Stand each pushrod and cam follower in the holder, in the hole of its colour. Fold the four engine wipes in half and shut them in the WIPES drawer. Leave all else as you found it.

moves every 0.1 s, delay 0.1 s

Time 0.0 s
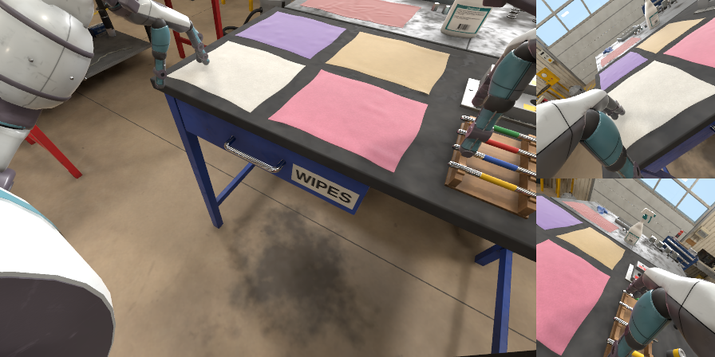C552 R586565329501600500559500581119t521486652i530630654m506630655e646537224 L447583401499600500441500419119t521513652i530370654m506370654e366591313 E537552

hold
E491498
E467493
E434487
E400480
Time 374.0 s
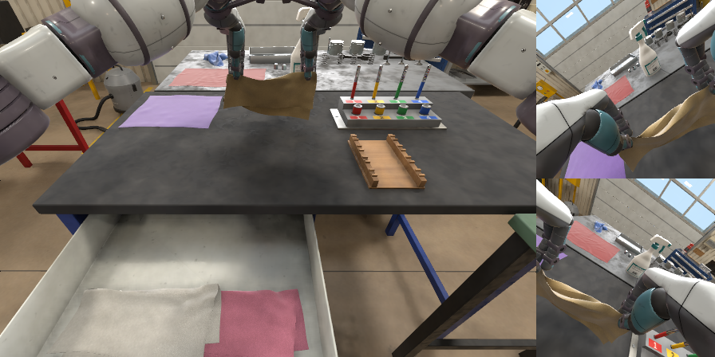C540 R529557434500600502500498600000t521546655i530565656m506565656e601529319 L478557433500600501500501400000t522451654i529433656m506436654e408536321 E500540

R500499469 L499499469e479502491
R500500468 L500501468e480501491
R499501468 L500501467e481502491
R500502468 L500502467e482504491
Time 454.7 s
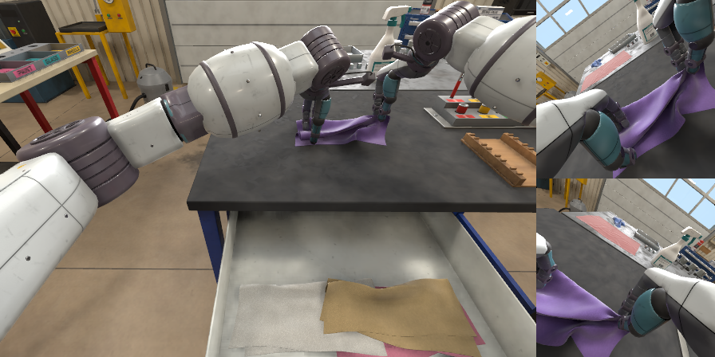C540 R582581418500600500501500600000t521544654i529564655m506564655e640547294 L532589408500600501499501400044t521475653i530410655m506410654e433558326 E500540

L500501503
L500502502501500500500
L500502500
L499502500501500500500
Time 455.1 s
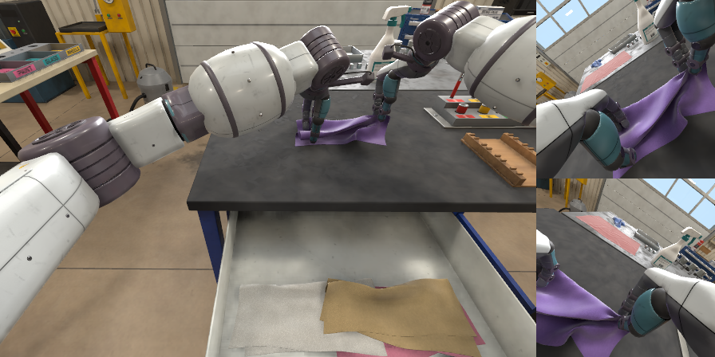C540 R582581418500600500501500600000t521544654i529564655m506564655e640547294 L532590409500600502499502400045t521475653i530410655m506410654e433558326 E500540

L500503500
L500503500
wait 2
Lt501503500i500496500m500496500
L500503498t501508500i500493500m500493500
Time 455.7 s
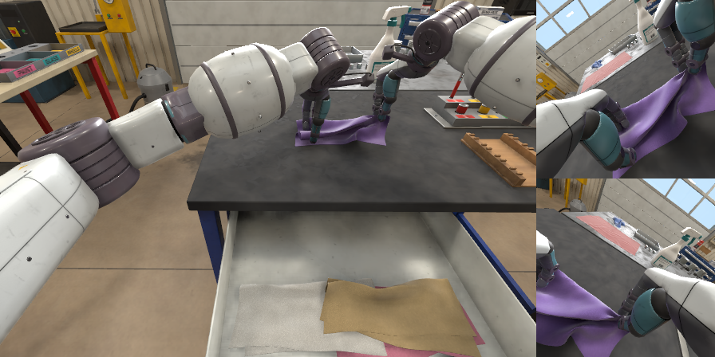C540 R582581418500600500501500600000t521544654i529564655m506564655e640547294 L532590409500600502499502400044t521474653i530410655m506410654e433558326 E500540

L499504497t501513500i500490500m500490500
L500504497501500500500t501519500i500489500m500489500
L500503496t501524500i500489500m500489500
L501503495t501526499i500489500m500489500
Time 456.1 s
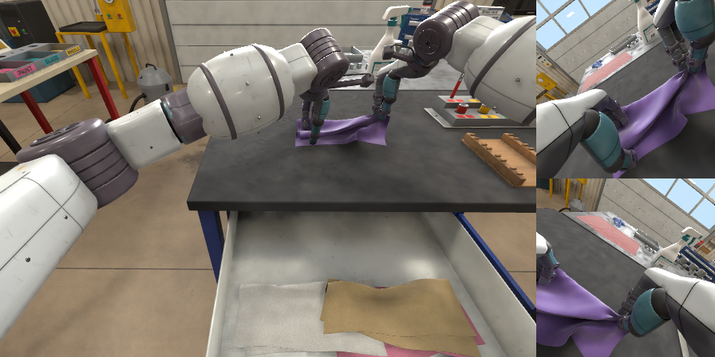C540 R582581418500600500501500600000t521544654i529564655m506564655e640547294 L532590408500600502499502400060t521480653i530400655m506400655e432559325 E500540

L500504496t500524498i500491500m500491500
L500504496t500518498
L500503496t499511498
L500503497t499503500m499500500
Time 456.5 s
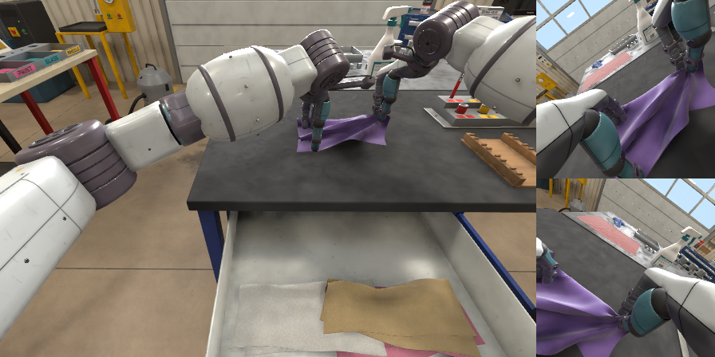C540 R582581418500600500501500600000t521544654i529564655m506564655e640547294 L532590406500600503499503400098t522507652i530388655m506388654e431559325 E500540

L500503497t499490502i500503500m500503500
L500503496t499483502i500506500m500506500
L500504496t499480502i500508500m500506500
L500504498i500506500m500504500
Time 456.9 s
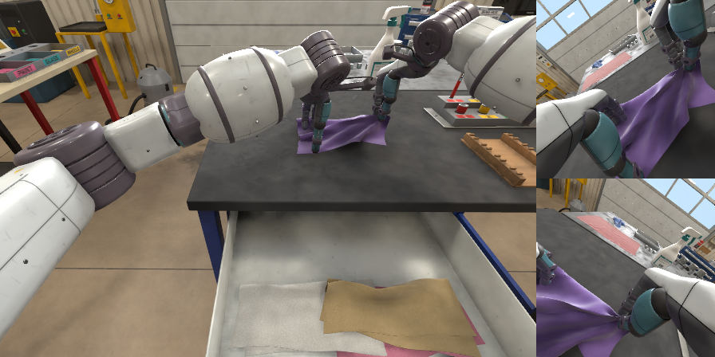C540 R582580418500600500501500600000t521544654i529564655m506564655e640547294 L532590405500600502499502400090t522502653i530392655m506392654e431560325 E500540

L499504499t500486501m500503500
L499504499t500491500
Lt500494500i500499500
L500504501t500496500m500501500
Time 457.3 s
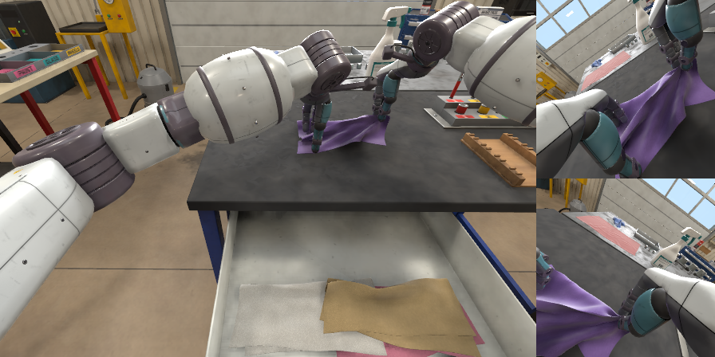C540 R582580418500600500501500600000t521544654i529564655m506564655e640547294 L532590403500600502499502400079t522495654i530396655m506395654e430560325 E500540

L500504501
Lt499497500
hold
Lt499498500i500499500
hold
L500501501500500500500t500494500i500501500m500502500
Lt500490500i500505500m500503500
L500500501500500501500t500485500i500508500m500505500
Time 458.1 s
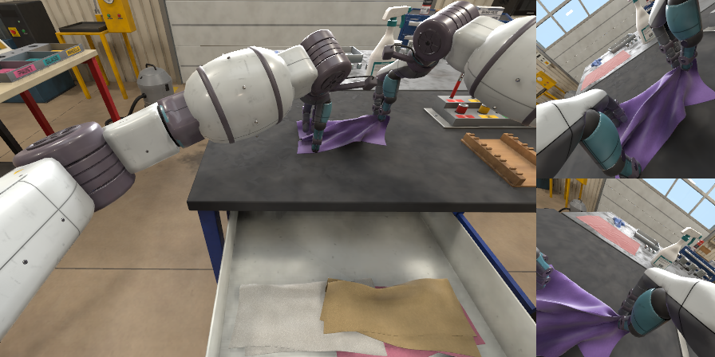C540 R582581418500600500501500600000t521544654i529564655m506564655e640547294 L532590403500600501499501400075t522492653i530396655m506396654e431560325 E500540

L500498502t500486500i500509500m500506500
L500498504499500500500t500488499i500508499m500507499
L500498505t500493499i500507499m500508499
L500499505498500500500t499505500i500496500m500499500
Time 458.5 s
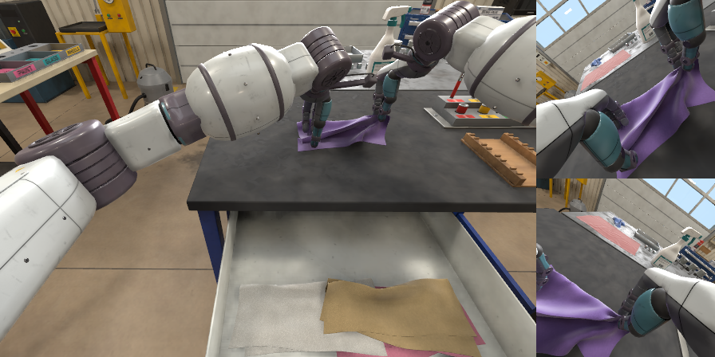C540 R582581418500600500501500600000t521544654i529564655m506564655e640547294 L532589405500600500499500400053t522478653i530405654m506403654e431559325 E500540

L501500505t499508501i500492501m500495501
L500500504499500500500m500493501
Lt500504500i500497500
hold
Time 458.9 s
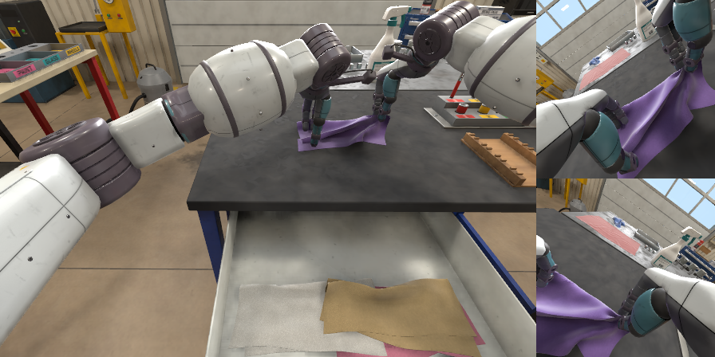C540 R582581418500600500501500600000t521544654i529564655m506564655e640547294 L532589406500600497499497400065t521484654i530399655m506399655e433559326 E500540

hold
L500501500t500498500i500501500m500501500
L500502500501500500500t500494500i500504500m500504500
Lt500491500i500507500m500508500
Lt500489500i500510500m500511500
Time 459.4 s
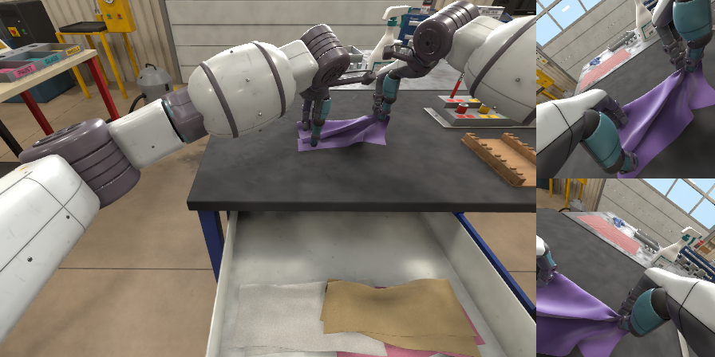C540 R582581418500600500501500600000t521544654i529564655m506564655e640547294 L532590406500600498499498400061t521482653i530401655m506400655e433559325 E500540

Lt500489500i500511500m500512500
Lt500490500i500511500m500511500
Lt500498499i500503499m500502499
Lt501492499i500506499m500503499
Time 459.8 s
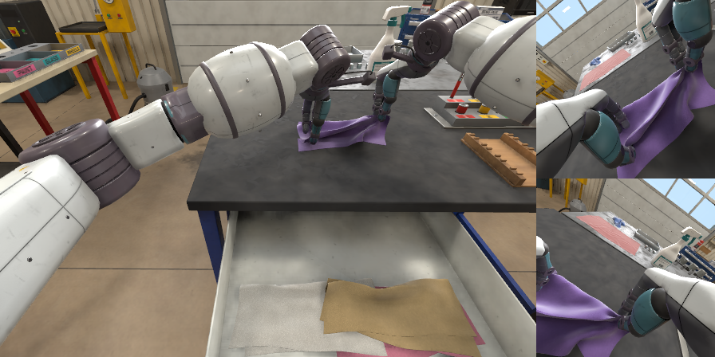C540 R582581418500600500501500600000t521544654i529564655m506564655e640547294 L532590406500600499499499400036t521470653i530414655m506414655e433559325 E500540

Lt501488497i500509498m500505498
hold
hold
Lt500496499i500503499m500503500
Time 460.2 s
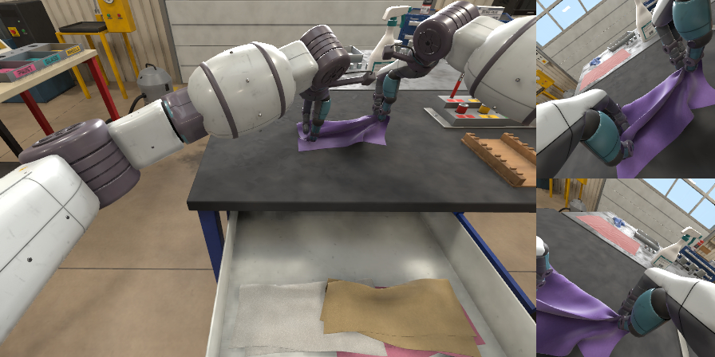C540 R582581418500600500501500600000t521544654i529564655m506564655e640547294 L532590406500600498499498400018t522459651i530422653m506418653e433559325 E500540

Lt499509503i500494502m500498502
hold
hold
hold
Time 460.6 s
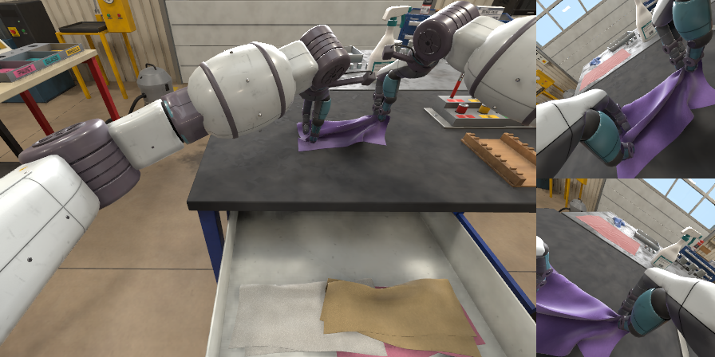C540 R582581418500600500501500600000t521544654i529564655m506564655e640547294 L532590406500600498499498400028t521466653i530417655m506417655e433559325 E500540

Lt500501500
Lt500497500i500501500m500501500
L500500501t500494500i500505500m500504500
L500501503i500506500m500505500
L500501503t500495500i500506500m500505500
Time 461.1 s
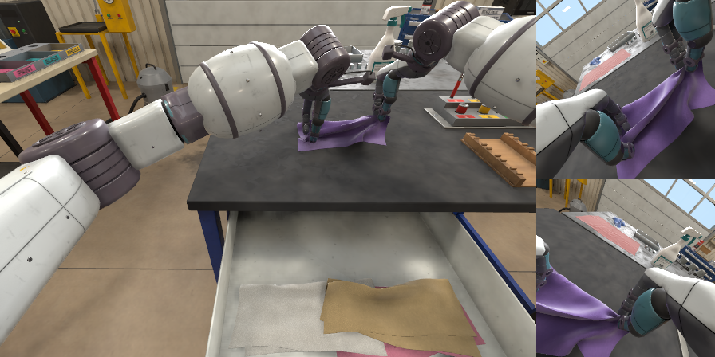C540 R582581418500600500501500600000t521544654i529564655m506564655e640547294 L532590406500600498499498400024t522463653i530420655m506419655e433559325 E500540

L500501503t500495500i500506500m500505500
L500501503t500495500i500506500m500505500
L500501503t500495500i500507500m500505500
L500501503t500494500i500507500m500505500
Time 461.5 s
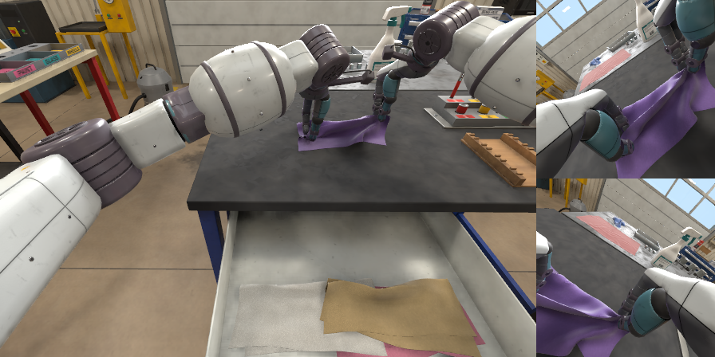C540 R582581418500600500501500600000t521544654i529564655m506564655e640547294 L532590408500600499499499400013t522458654i530426655m506425655e434559326 E500540

L500501503t499494500i500508500m500505500
L500501502t499494499i500508499m500506500
L500501502t499492499i500509498m500506499
L500501502t499496499i500508498m500506499
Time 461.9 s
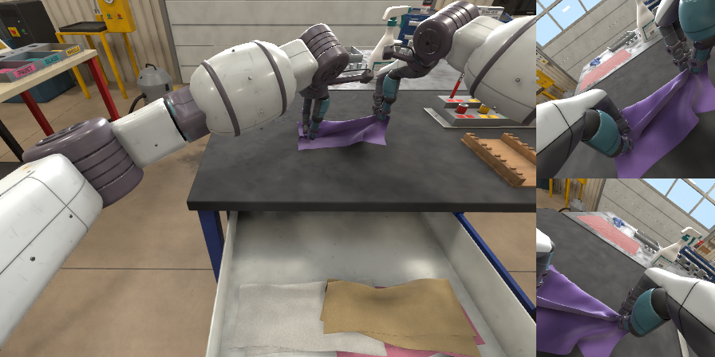C540 R582581418500600500501500600000t521544654i529564655m506564655e640547294 L532590409500600498499498400003t522455654i530433656m506432655e434559326 E500540

L500501502t500497499i500505499m500505500
L500502502i499503499m500504500
L500501502t500494498i499504499m500499500
Lt500490497i499506498m500500499
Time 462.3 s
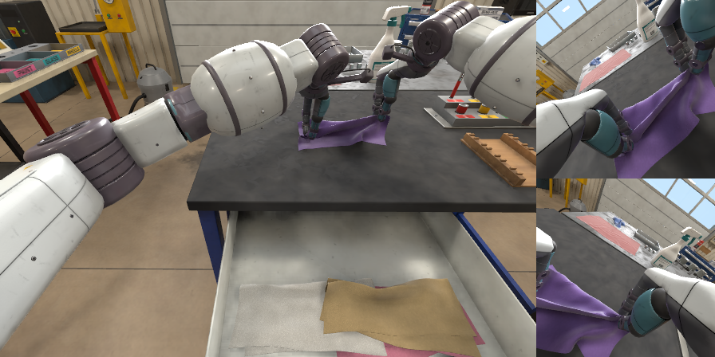C540 R582581418500600500501500600000t521544654i529564655m506564655e640547294 L532590410500600498499498400000t522456654i530434656m506437655e434559326 E500540

Lt501486497i500509497m500501499
Lt501486496m500502499
hold
Li499509497
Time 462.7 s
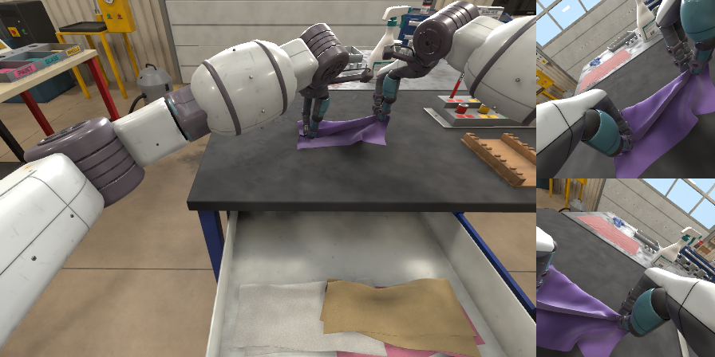C540 R582581418500600500501500600000t521544654i529564655m506564655e640547294 L532589410500600498499498400000t521454654i531435656m506437654e435558326 E500540

hold
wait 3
L499500501
R500500500 L499499501
L500498501
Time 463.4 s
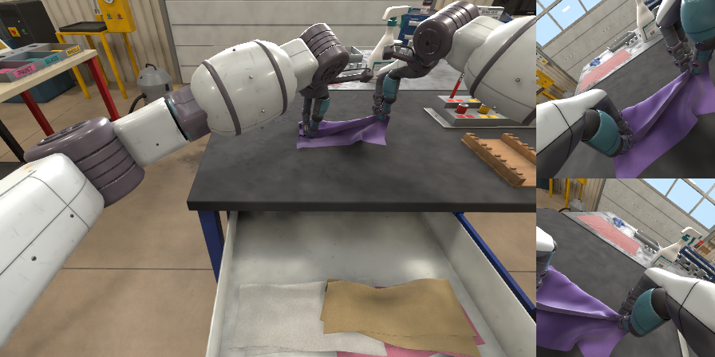C540 R582581418500600500501500600000t521544654i529564655m506564655e640547294 L532589410500600498499498400000t521453654i530435656m506437654e435558326 E500540

R500499500 L500496501
R500498499 L500494502
L500493502
R500498498 L500492502501500500500
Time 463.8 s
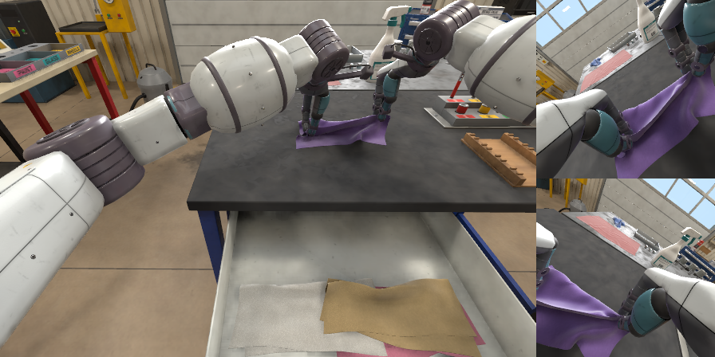C540 R582580418500600500501500600000t521544654i529564655m506564655e640547294 L532588410500600498499498400000t521453654i530435656m506437654e435557326 E500540

R500498497 L500492503
R500498497 L500491504
R501498497 L499491504
R501497497 L499491504
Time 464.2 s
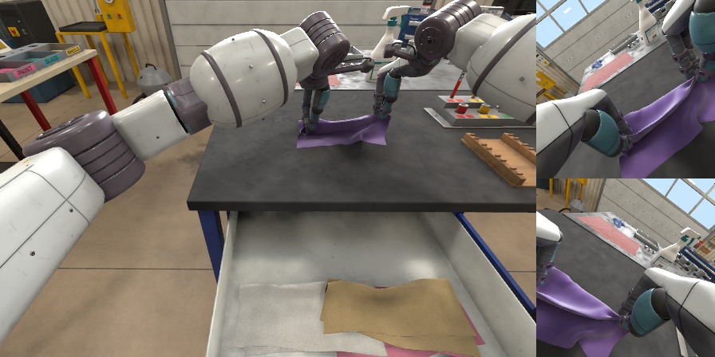C540 R582579417500600500501500600000t521544654i529564655m506564655e641546293 L532584412500600499499499400000t521453654i530435656m506437654e436556326 E500540

R500497496 L499492505
R499497496 L499491505
R500498497 L499492504501500500500
R500498498 L500493503e498493500
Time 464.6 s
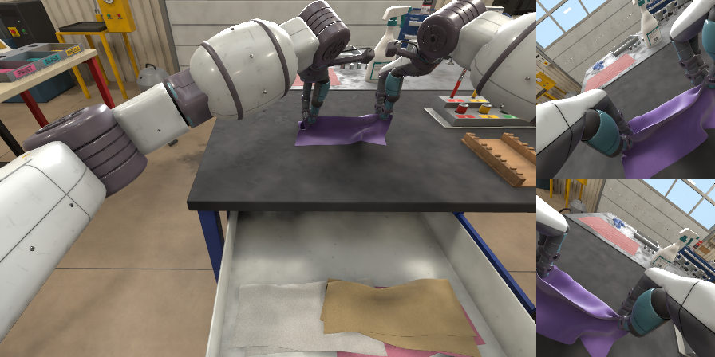C540 R582578415500600500501500600000t521544654i529564655m506564655e641546292 L531580414500600499499499400000t521453654i530435656m506437654e437554327 E500540

R500498498 L500494503
L499495502
R500499499 L500498501
L500500501
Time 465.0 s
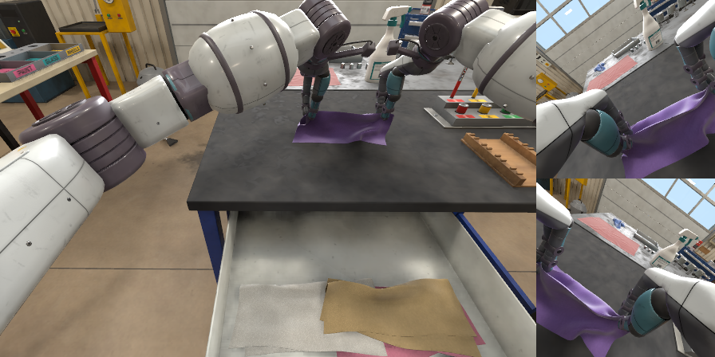C540 R582578415500600500501500600000t521544654i529564655m506564655e642546292 L531578415500600500499500400000t521453654i530435656m506437654e437551327 E500540

hold
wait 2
R500499500 L500499500
R500497500 L500497500
R500494500 L500493499
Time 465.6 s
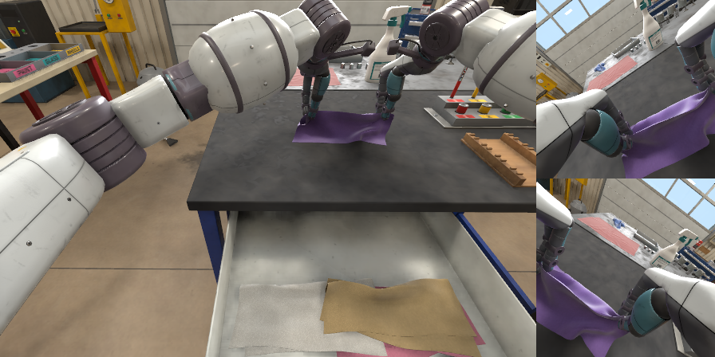C540 R582577414500600500501500600000t521544654i529564655m506564655e642546292 L531578415500600500499500400000t521453654i530435656m506437654e437551327 E500540

R500490499 L500490499
R500488499 L500487499
R500487499 L499486499
R500487500 L499486500
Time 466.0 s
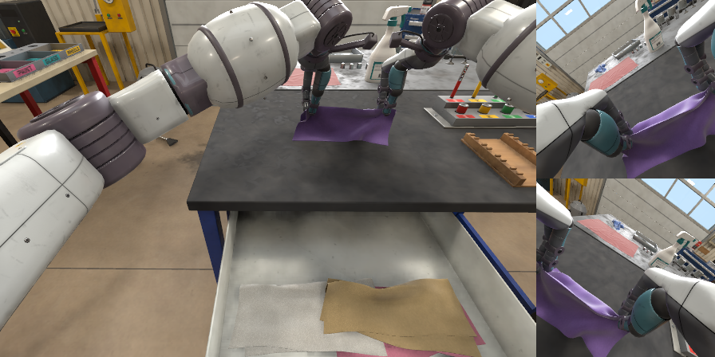C540 R582573414500600500501500600000t521544654i529564655m506564655e642544292 L531573415500600500499500400000t521453654i530435656m506437654e437548327 E500540

R500487500 L500486500
R500487500 L501486499
R500486499e500491500 L500486499
R499485499 L499486498
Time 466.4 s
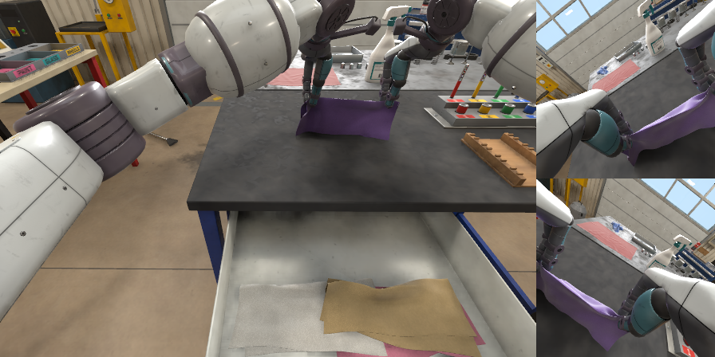C540 R582568414500600500501500600000t521544654i529564655m506564655e641543293 L531567415500600500499500400000t521453654i530435656m506437654e438546327 E500540

R498486498 L498486498
R496488497 L496487497
R494488496499500499500 L493488496499500499500
R491488495 L491489495e491491500
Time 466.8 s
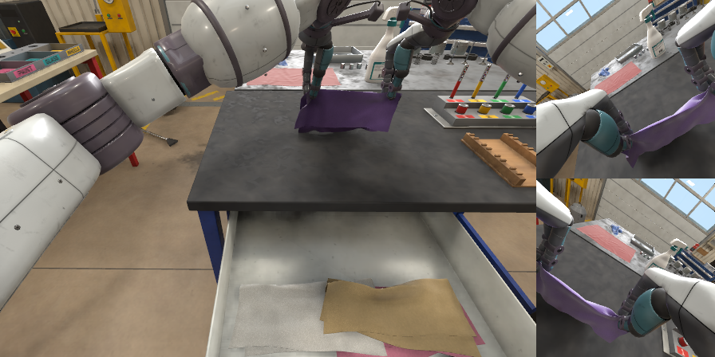C540 R581562413500600500501500600000t521544654i529564655m506564655e641540293 L530561414500600500499500400000t521453654i530435656m506437654e438543328 E500540

R490488494499500500500 L489489495499500500500e492492500
R488490494 L488490494e490496499
R486492494499500500500 L487492493499500500500
R482496493 L483495493
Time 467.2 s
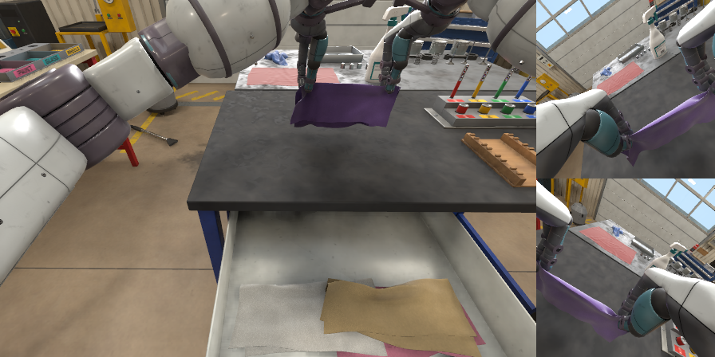C540 R576556410500600499501501600000t521544654i529564655m506564655e639537295 L525556411500600499499499400000t521453654i530435656m506437654e432541327 E500540

R480498493499500500500 L479498493499500500500
R479499493 L479499493
R479499493499500500500e495496504 L479499494499500500500
R479499493 L479499493
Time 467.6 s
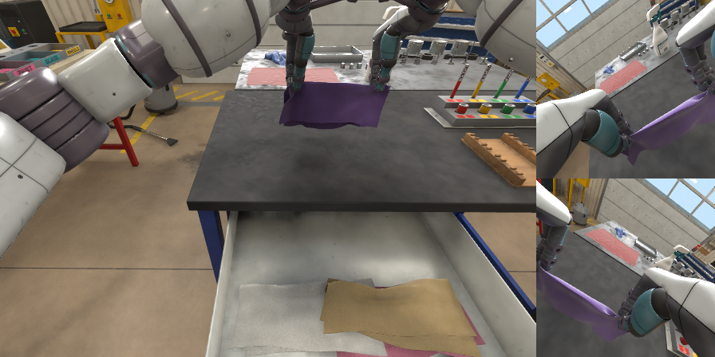C540 R568555407500600498501502600000t521544654i529564655m506564655e637537297 L517555408501600498499498400000t521453654i530435656m506437654e425542326 E500540

R478498493 L478499493
R478500493499499500500 L478500493498500500500
R479500493 L479499493
R479500493 L479499493e479499494
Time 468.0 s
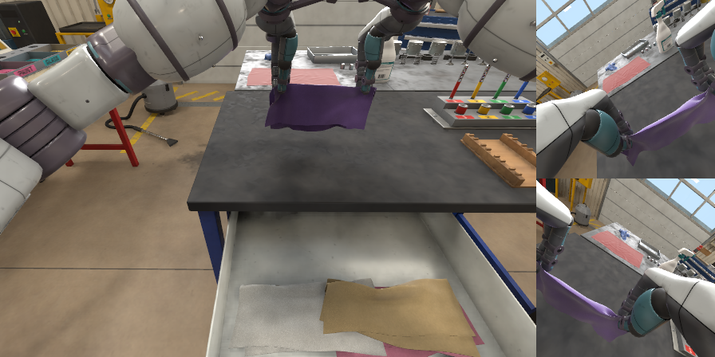C540 R559555404501600497500503600000t521544654i529564655m506564655e634536299 L508555405501600497499497400000t521453654i530435656m506437654e417544324 E500540

R478499493e493497506 L479500493
R479499493 L478499493
R479499493 L478499493
R479501493 L479500493
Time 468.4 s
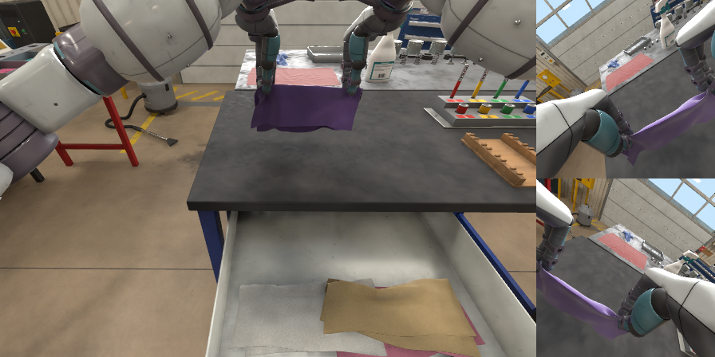C540 R550555401501600497500503600000t521544654i529564655m506564655e631535302 L499555401501600497499497400000t521453654i530435656m506437654e408544321 E500540

R479500494 L480501494
R482500494 L482501495
R486500495 L486500495
R491500497 L491499497
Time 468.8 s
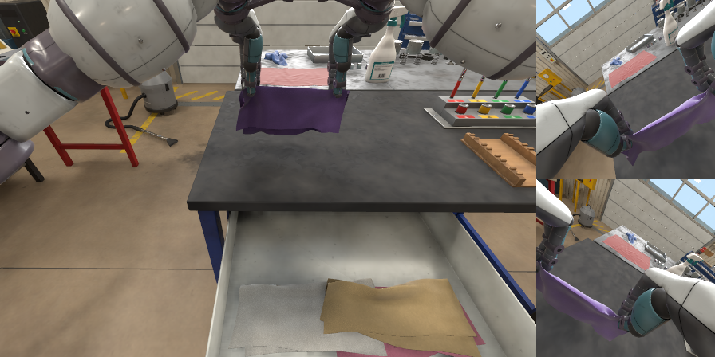C540 R540555398501600497500503600000t521544654i529564655m506564655e627535305 L489555398501600497499497400000t521453654i530435656m506437654e399546317 E500540

R496500499 L496500499
R499500500 L499501499
R500500500
L500499500
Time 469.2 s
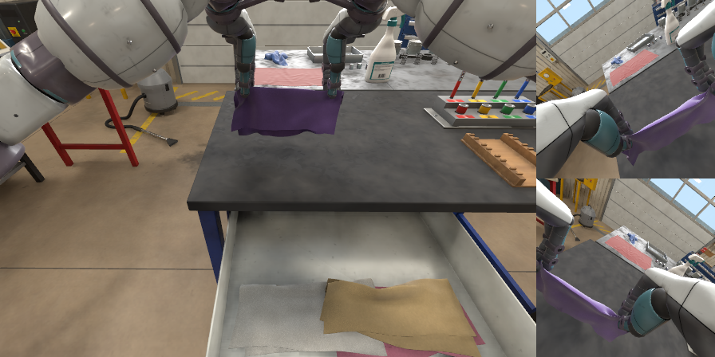C540 R538555397500600497500503600000t521544654i529564655m506564655e626535306 L487555398501600496499496400000t521453654i530435656m506437654e398546316 E500540

hold
hold
hold
hold
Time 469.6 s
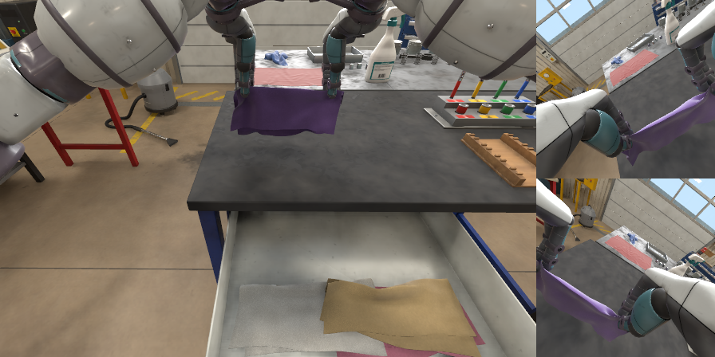C540 R538555397500600497500503600000t521544654i529564655m506564655e626535306 L487555398501600496499496400000t521453654i530435656m506437654e398546316 E500540

hold
hold
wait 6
B496499500
B486498500
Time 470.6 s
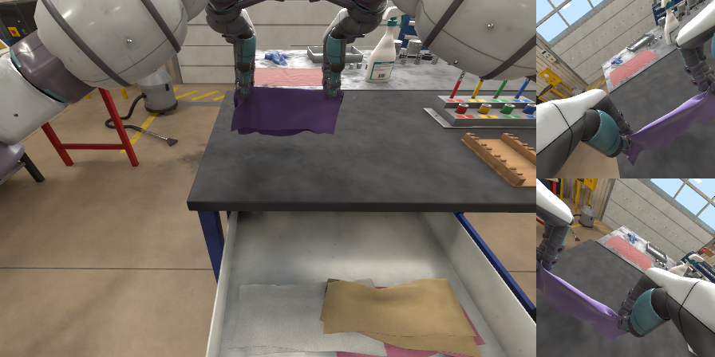C540 R538555397500600497500503600000t521544654i529564655m506564655e626535305 L487555398501600496499496400000t521453654i530435656m506437654e398546316 E500540

B474497499
B463496499
B454495499
L500498497 B447494499
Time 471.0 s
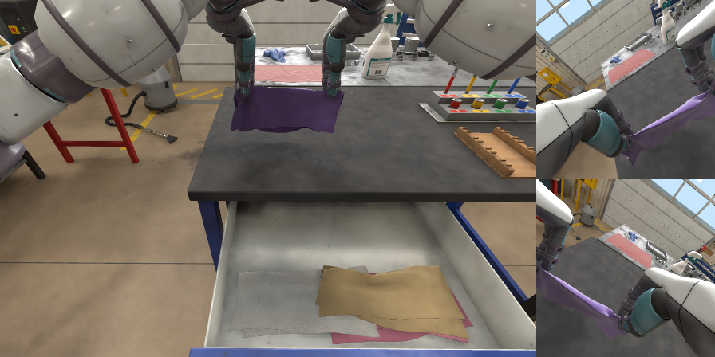C540 R538555397500600496500504600000t521544654i529564655m506564655e626535305 L487555397501600496499496400000t521453654i530435656m506437654e398546316 E500540

B441493499
B437492499
B435492498
B436493498
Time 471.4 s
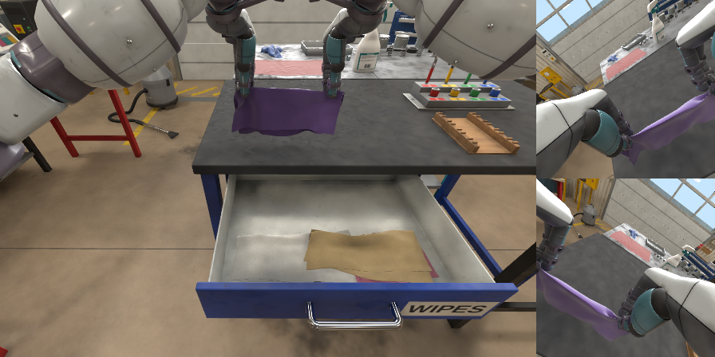C540 R538555397500600496500504600000t521544654i529564655m506564655e626535305 L487555397501600496499496400000t521453654i530435656m506437654e398546316 E500540

B439493499
B444493499
B451494499
B459495499
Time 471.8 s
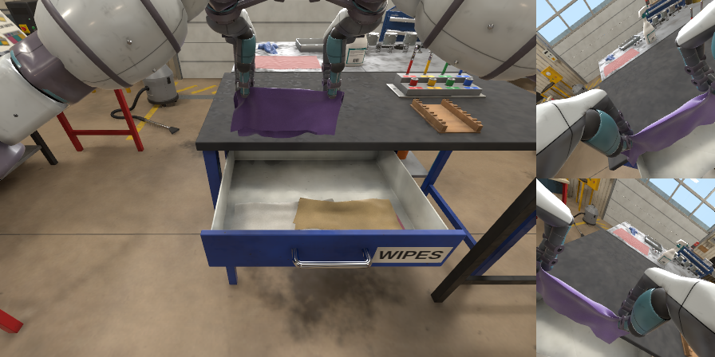C540 R538555397500600497500503600000t521544654i529564655m506564655e626535306 L487555398501600497499497400000t521453654i530435656m506437654e398546317 E500540

B468496499
B479498499
B491499500
hold
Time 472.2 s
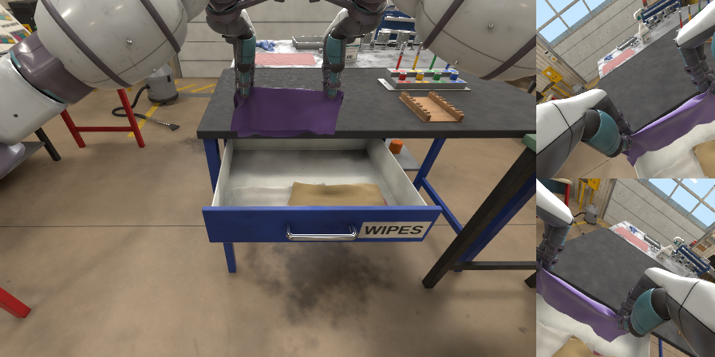C540 R538554397500600497500503600000t521544654i529564655m506564655e626536307 L487554398501600497499497400000t521453654i530435656m506437654e398546317 E500540

hold
hold
hold
hold
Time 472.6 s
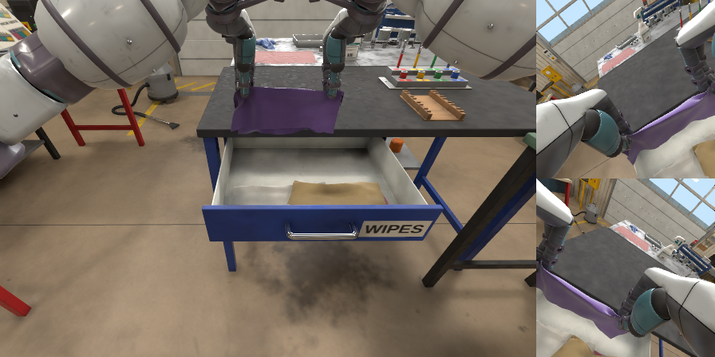C540 R538555397500600496500504600000t521544654i529564655m506564655e626535305 L487555397501600496499496400000t521453654i530435656m506437654e398546316 E500540

hold
hold
hold
hold
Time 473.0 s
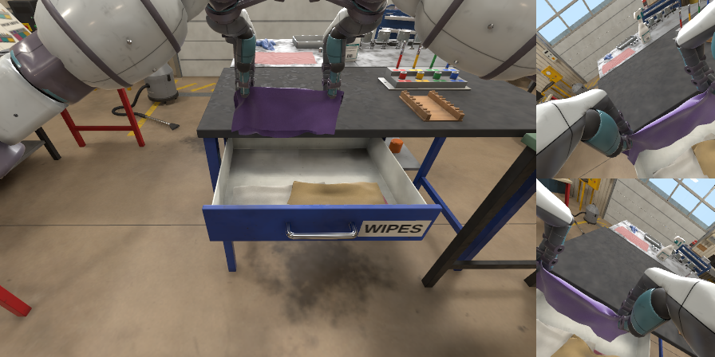C540 R538555397500600497500503600000t521544654i529564655m506564655e626535306 L487555398501600496499496400000t521453654i530435656m506437654e398546316 E500540

hold
hold
hold
hold
